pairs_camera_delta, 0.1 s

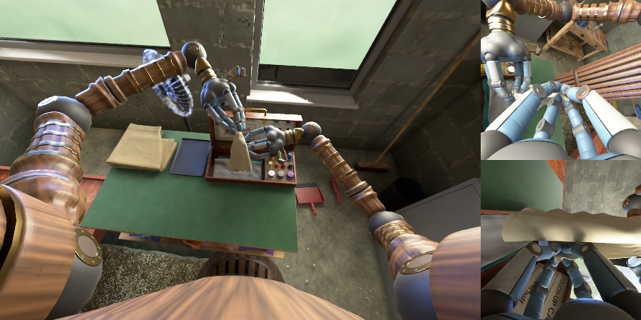R 16 -54 816, -95 21 21, -25 -95 -20, 7, tips 0 -13 180, 14 -1 180, 0 13 180, -14 1 180. L -11 -113 650, 52 85 7, 42 -17 -89, 0, tips 0 10 180, 13 3 182, -1 -8 183, -14 -3 182. Camera 1707, 0 -53 -85

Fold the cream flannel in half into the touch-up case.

R: position x=-1 y=+2 z=-1 grip=-7 thumb thumb_x=+0 thumb_y=+6 thumb_z=-1 index index_x=-7 index_y=+1 index_z=-1 middle middle_x=+0 middle_y=-8 middle_z=-1 ring ring_x=+8 ring_y=-1 ring_z=-1 | L: position x=+0 y=+0 z=+0 thumb thumb_x=+0 thumb_y=-27 thumb_z=-18 index index_x=-41 index_y=-3 index_z=-31 middle middle_x=+1 middle_y=+43 middle_z=-31 ring ring_x=+42 ring_y=+3 ring_z=-30
